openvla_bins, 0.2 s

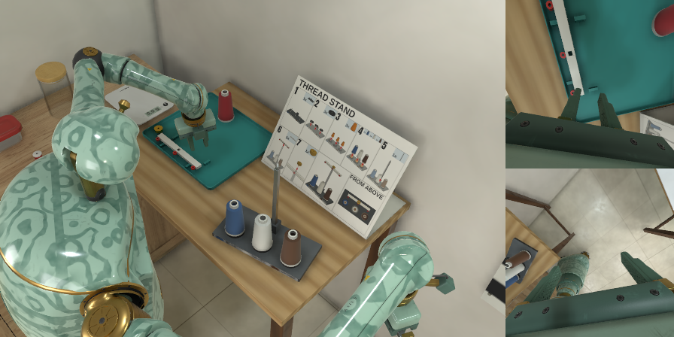R 235 285 980, 0 68 73, 29 70 -65, 110. L -165 -74 1636, 2 57 82, 94 -30 19, 32. Base. Camera 1236, 0 -68 -73

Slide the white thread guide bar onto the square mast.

128 128 128 128 128 128 255 109 127 140 113 99 94 75 128 128 128
